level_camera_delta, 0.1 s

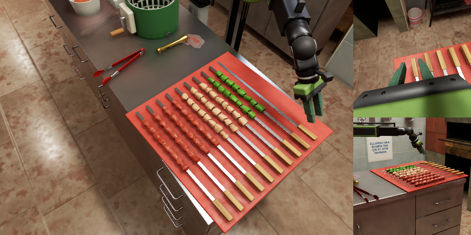R 484 771 512, 36 81 -45, -78 0 -63, 36. Camera 888, -1 83 55, 100 1 0

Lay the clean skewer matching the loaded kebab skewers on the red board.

R500486499502500501500
